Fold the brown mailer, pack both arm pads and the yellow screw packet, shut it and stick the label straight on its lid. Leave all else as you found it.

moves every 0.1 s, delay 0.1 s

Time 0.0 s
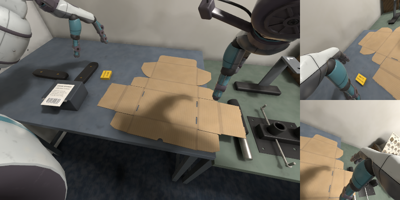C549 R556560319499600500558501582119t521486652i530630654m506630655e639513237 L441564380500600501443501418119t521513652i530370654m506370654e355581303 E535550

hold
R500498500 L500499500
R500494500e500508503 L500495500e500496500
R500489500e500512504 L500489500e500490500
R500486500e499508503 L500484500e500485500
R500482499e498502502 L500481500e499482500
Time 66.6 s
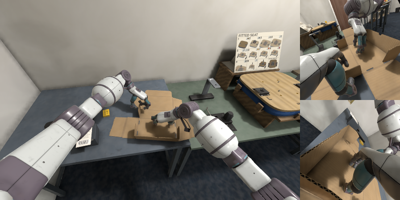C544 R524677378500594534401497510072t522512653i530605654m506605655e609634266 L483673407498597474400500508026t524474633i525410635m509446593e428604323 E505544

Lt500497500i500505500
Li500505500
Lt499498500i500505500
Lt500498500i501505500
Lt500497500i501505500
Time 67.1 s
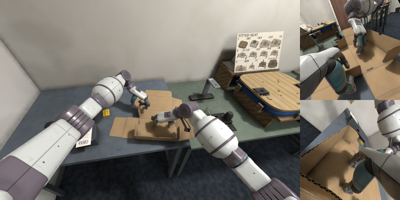C544 R524677378500594534401497510072t522512653i530605654m506605655e609634266 L483673407498597474400500508016t524468633i526418635m509446593e428604323 E505544

Lt500497500i501505500
Lt500496500i500505500
Li500505500
Lt500496500i500505500
Lt500497500i501505500
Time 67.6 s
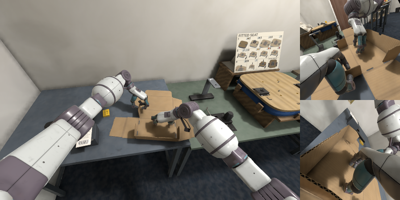C544 R524677378500594534401497510072t522512653i530605654m506605655e609634266 L483673407498597474400500508008t524464633i527426635m509446593e428604323 E505544

Lt500496500i501505500
Lt500496500i501505500
Lt500495499i500505500
Lt500495499
Lt500499499i500501499m500500499
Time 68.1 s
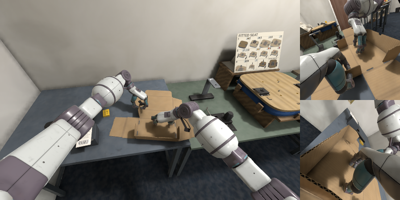C544 R524677378500594534401497510072t522512653i530605654m506605655e609634266 L483673407498597474400500508000t524458634i528433635m509445593e428604323 E505544

L500501500504500500500t501494497i501504497m500500497
L499498495511500499500t501489494i502509494m500501496
L498495490516500498500t502485492i503512492m500501496e452522471
L498494487518500498500m500500496
L499495486519500498500t502484492i503512493m500500496
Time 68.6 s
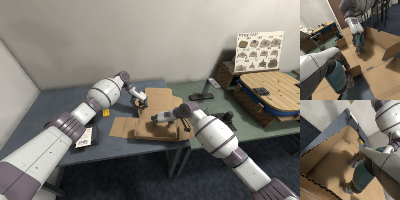C544 R524677377500594534401497510072t522513653i530605654m506605655e609634266 L483671405499599488400499508000t524456632i528437633m509445591e416609316 E505544

L499497485519500497500m500500496
L499498485518500497500m500500496
L498500484518499498500m500500496
L498502484518499498500
L498503484518500498500i503513492m500500496
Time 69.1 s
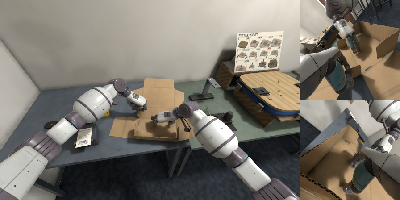C544 R524677377500594534401496510072t521512653i530605654m506605655e609634266 L482668399501597523400499508000t524456633i528437634m509444585e397618300 E505544

L498505484518500498500
L498506484519500498500m500500497
L498507485519500498500m500500497
L498509485519500498500
L497510486518500498500
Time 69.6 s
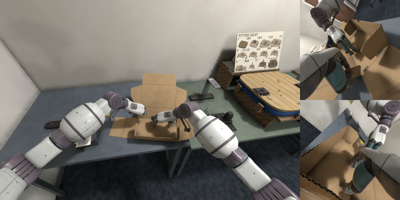C544 R524677377500594534401496510072t521513653i530605654m506605655e609634266 L482667392504584554400500508000t524455633i528436634m509444581e384624282 E505544

L497511486518500498500
L498512487519499498500
L498513487519499499500
L498512491515500499500
L498508496
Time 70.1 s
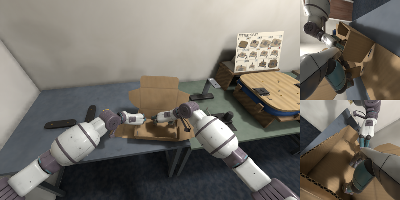C544 R524677377500594534401496510072t521513653i530605654m506605655e609634266 L482669385507561579400500508000t524455633i528436635m509444579e378630263 E505544

hold
hold
hold
R503503500t500508500i500492500m500494499
R502489496t501521498i500484499m500489498
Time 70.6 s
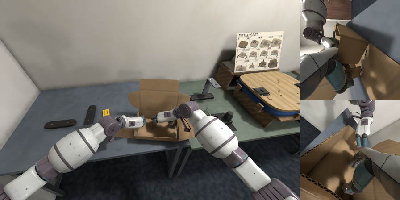C544 R524677377500594534401496510072t521513653i530605654m506605655e609634266 L481670384508555583400500509000t524455633i528436635m509444579e377630260 E505544

R501473489t502533495i500475498m500486498
R499461481t503534492i500476496m500485498
R499461471t502526492i500480495m500485498 L499505500
R500464465t498482504i500509502m500503502e515497486
R503473459t497476507i500514504m500505503
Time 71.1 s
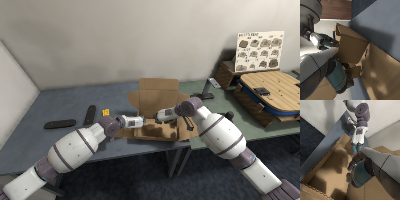C544 R524663369503594535401499511008t524552646i530575651m506585652e615632263 L481670384508555583400501509000t524455633i528436635m509444579e377630259 E505544

R505484460498499500500t498476506
R504494474i500505501m500501501
Rm500501500
Rt500498500
Lt502486493i503514490
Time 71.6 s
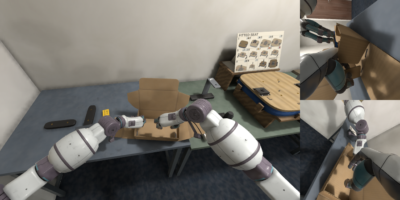C544 R525654354502594534401499510043t521526653i530590655m506590655e621631256 L481670384507555583400500509000t524455633i528436635m509444579e377630259 E505544

hold
R500500500500500500500 L500500500500500500500
hold
hold
hold
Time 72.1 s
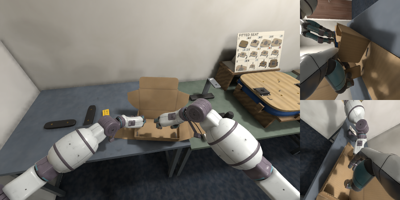C544 R525654354502594534401499510045t521525653i530591655m506591655e621631256 L481669383508555583400501509000t524455633i528436634m509444579e377630259 E505544

hold
R505505480499499500500 L500504499
R509508461498499500500 L500506499
R512510451498499499500 L499507498500499501500
R511510455498499499500 L500507499
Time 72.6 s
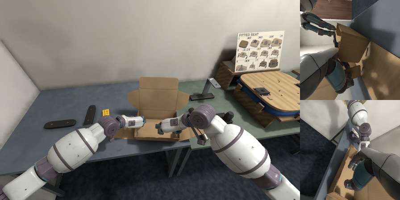C544 R528656344502595532400499509045t521525653i530591655m506591655e625630250 L482669383508555583400501509000t524455632i528436634m509444579e377630259 E505544

R508517470
R504524486 L499506501
R501525498499499500500
R500518505
R500507510
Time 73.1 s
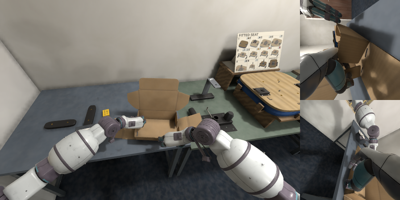C544 R531665333503595531400500508045t521525653i530591655m506591655e631630238 L481670383507555583400500508000t524455632i528436634m509444579e378631258 E505544

R501499513e494503507
R501496514e495502509 L499507501503500500500
R501495514 L499507500506500500500
R501497510 L499508499508500500500
Rm500499500 L499507500509500500500
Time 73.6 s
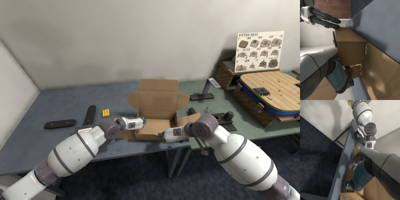C544 R531664339503595531400500507045t521525653i530591655m506591655e629630241 L481670383507550586400500508000t524455632i528436634m509444579e378632256 E505544

L499506500506500500500
R501500498
R510497491500500501500
R522494483501498503500
R537493483504494508500
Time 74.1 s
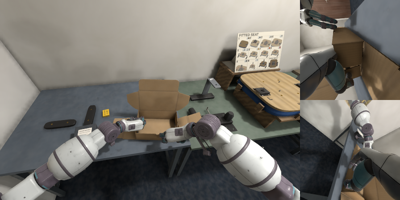C544 R534663337502595531400499507045t521525653i530591655m506590655e631629240 L482670382508545589400500508000t524455633i529436634m509444579e378632254 E505544

R547494489506490514500e540468458
R553496497508488517500e533472458
R553497502509488519500m500501500e511493459
R555500503509489521500e488517462
R559501504508490524500e476528470
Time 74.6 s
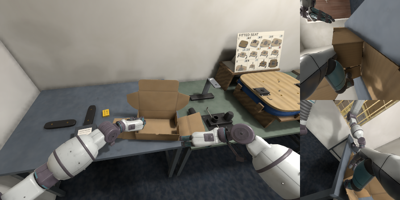C544 R557660333470586540405473487045t521525653i530591655m506591655e646618220 L481670382508545589400500508000t524455633i529436634m509444579e377632254 E505544

R562505504507493527500
R563508505506497530500 Lt503486494
R559512508503500529500
R550512514500502524500
R537510524497502515500
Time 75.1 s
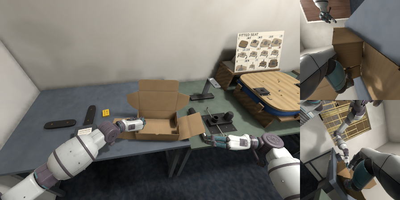C544 R587661336430556545430433475045t521525653i530591655m506591655e633631213 L481670382507545589400500508000t524455633i529436634m509444579e377632254 E505544

R523507535494501503500e500496542
R511504545491499493500e507487548
R504502551490498486500e508482553
R500502553490498483500e505481556
R499500555490498482500e501478558
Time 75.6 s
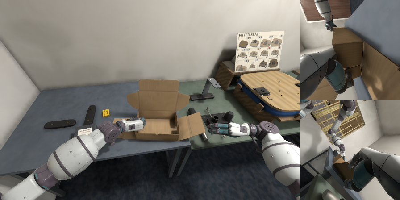C544 R596664356432563537428433483045t521525653i530591655m506591655e632629236 L481670382507545589400500508000t524455633i529436634m509444579e378633254 E505544

R499500545491499485500e499481548
R500500524e499489525
hold
hold
Li503515489
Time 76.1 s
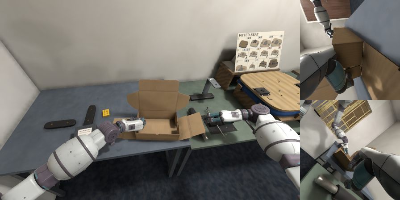C544 R597665371443577529418444488045t521525653i530591655m506591655e632622256 L481670382507545589400500508000t524455633i529436634m509444579e378633254 E505544

hold
R499500501
hold
R499500500
R499500500
hold
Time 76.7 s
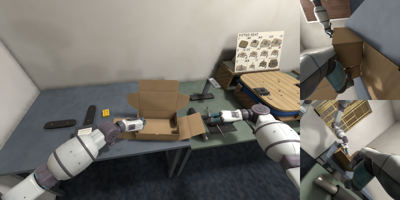C544 R597664371443577530418444488045t521525653i530591655m506591655e632622255 L481670382507545589400500508000t524455633i528436634m509444579e378632254 E505544

hold
R495505513498498500500
R489509523497496500500
R479508521498496502500
R472505511500498503500
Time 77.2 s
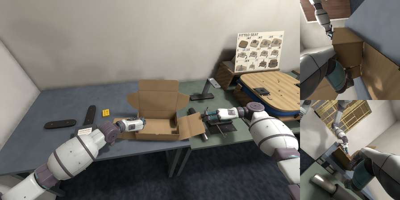C544 R594666376441577526419443487044t521525653i530591655m506590654e629621262 L481670383507545589400500508000t524455633i528436634m509444579e378632254 E505544

R466499504502499503500
R463493503502499502500
R465486504502498502500m500504501e495506498
R466484504502498502500e495505499
R467484504502499503500e492506500 L502505499
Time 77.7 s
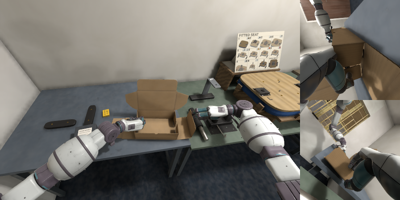C544 R577662378436572526423438482045t521525653i530591655m506592655e623625265 L481670383507545589400500508000t524456633i528437634m509444579e378633254 E505544

R467485504502499503500e490506501
R467487504502499503500e489506502
R466488505501499503500e488507504
R465492505501499503500m500499500e487507504
R465496504
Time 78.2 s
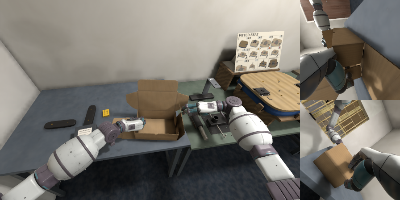C544 R559654381432568527427435479045t521525653i530590655m506592655e618628266 L481670383507545589400500508000t524456633i528437634m509444579e378633254 E505544

R468502501501501499500
R472507498501502496500
R479509494502503494500i501501500
R485509491503503492500
R490510491505505488500
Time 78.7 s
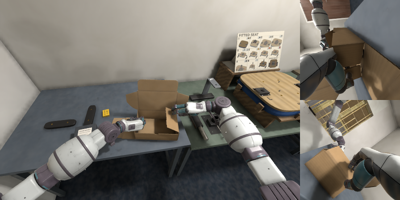C544 R545656380437571530423440480045t521525653i530590655m506591655e614632265 L481670383507545589400500508000t524456633i528437634m509444579e378633254 E505544

R491509494506507484500
R492509498505508481500
R493508501503509480500
R495508503501509480500
R495509503500510480500i500499500
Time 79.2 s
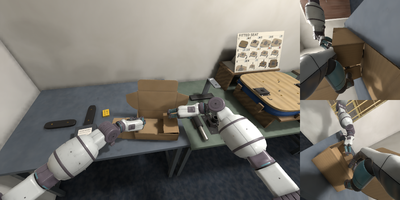C544 R542661378466584543406468488046t521525653i530592655m506591655e620631258 L481670383507545589400500508000t524455633i528437634m509444579e378633254 E505544

R495510504498509481500i500498500
R496512503497508483500
R498514504496506487500
R499516503496505490500
R500511502497503494500i500498499
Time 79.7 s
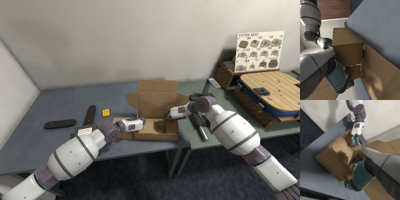C544 R541667380498591541400497503045t521525653i530591655m506591655e622627263 L481670383507545589400500508000t524455633i528437634m509444579e378633254 E505544

R500505501
Ri499499500
hold
Rt500501500i500501500m500498500
R500505501497500500500t500504500m500495500
R500508502495500500500m500495500
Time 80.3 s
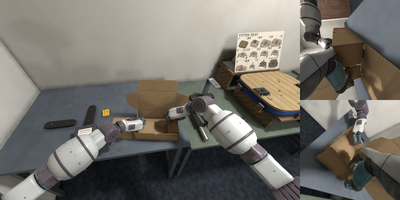C544 R541669380502592539400501504045t521525653i529591654m506591655e621627265 L481670383507545589400500508000t524455633i528437634m509444579e378633254 E505544

R500510502494500500500t500504500i500501500m500495500
R501511502493500500500t500503501m500499500
R501511502493500501500t500503501m500501500
R501510502494500501500t500504500i500501501m500501500
R502507501496500500500t500506500
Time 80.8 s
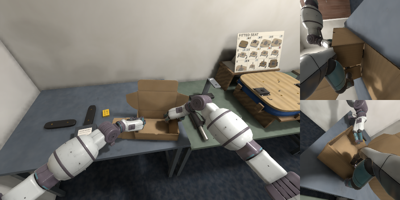C544 R541674380501596529400500504038t522531654i530592654m506587655e618626269 L481670383507545589400500508000t524455633i528437634m509444579e378633254 E505544

R503503501t500502499
R504501501t501513496i500491498m500494498
R504501501t502525492i500483496m500490497
R504500501t503532488i500478494m501486495
R502499500i500485496
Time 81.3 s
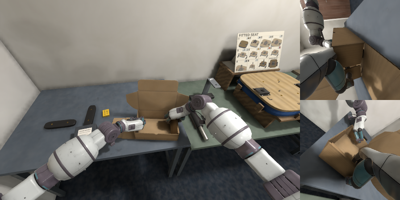C544 R543676380501597526400500504024t522540652i530586653m506584653e618626270 L481670383507545589400500508000t524455633i528437634m509444579e378633254 E505544

Rt503526490i500485496m500489497
Rt503524491
Rt503523491i499489497m500491498
Rt502522492i499490498m501492498
Rm501492498
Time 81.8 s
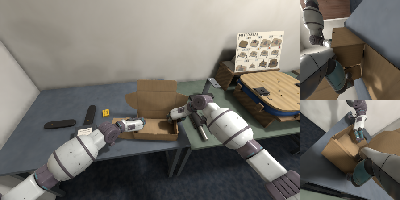C544 R544676380502597526400501504004t523550649i530575651m506575651e618626269 L481670383507544589400500508000t524456633i528437634m509444579e378633253 E505544

R496500501501500500500t502523491i500490497m500491497
R496499500506500500500t503525490i500488496m500490497
R496499498511500500500
R497499496514500500500t503526489i500488496m501489496
R497499497515500500500
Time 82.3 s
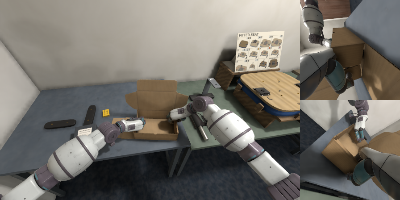C544 R544676380502594533400501504003t522550651i529574652m506574653e620627266 L481670382507544589400500508000t524456633i528437634m509444579e378633253 E505544

R497499497515500500500
R497499497516500500500m500489494
R498499497516500500500
R498499498516499499500
R498499498516499499500
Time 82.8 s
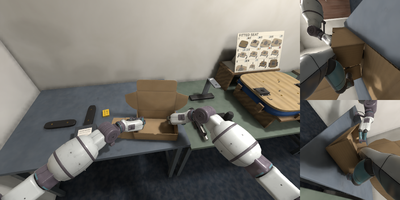C544 R544675379503583556400500505003t522550651i530573652m506574654e623630254 L481670383507544589400500508000t524456633i528437634m509444579e378633253 E505544

R498499498515500500500
R498500499510500500500
R498499500
hold
hold
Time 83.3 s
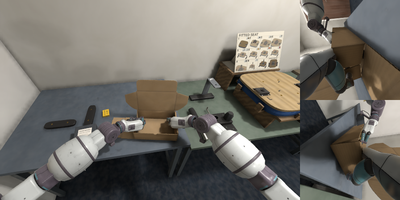C544 R544675379504572569400501504003t523549651i530573652m506573653e625632247 L481670383507544590400500508000t524456633i528437634m509444579e378633253 E505544

hold
R498501500508500500500t501524490i500491497m500490495
R499503499513500500500t500519492i500495498m500492496
R499505498513500500500t499516494i500497499m500493497
R499506499510499500500t497514495i500499500m500495497
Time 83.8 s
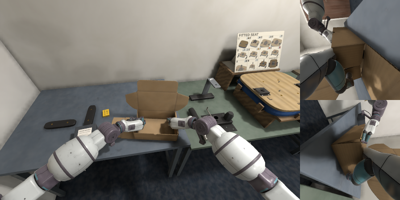C544 R544675379504568573400501505004t524549652i530573652m506573653e625633244 L481670382507544590400500508000t524456633i528437634m509444579e378633253 E505544

R498510499510499500500t496512496i499500500
R499512499511499500500t496511496m500496498
R499512498t499512496i500499500m500499500
Rt499511496
Rt499512496i500498499m500497499
